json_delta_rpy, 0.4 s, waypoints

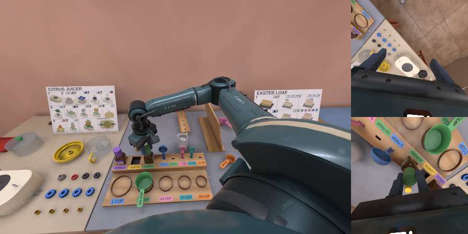R 429 -164 126, -1 1 -100, -31 95 1, 30. L 420 332 401, -1 0 -100, 0 100 0, 110. Base. Head -40 38. Camera 96 -55 565, 61 -50 -61, -64 -77 0

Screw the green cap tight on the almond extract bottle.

{"right": {"position": {"x": -0.6, "y": -0.1, "z": -2.9}, "rotation": {"roll": -0.2, "pitch": 0.3, "yaw": -44.8}, "grip": 0.00}, "left": {"position": {"x": 0.2, "y": -1.1, "z": -0.1}, "rotation": {"roll": 0.2, "pitch": -0.7, "yaw": 0.0}}, "base": {"forward": -0.5, "left": 0.1, "turn_left": 0.0}, "head": {"pan": 0.1, "tilt": 0.0}}
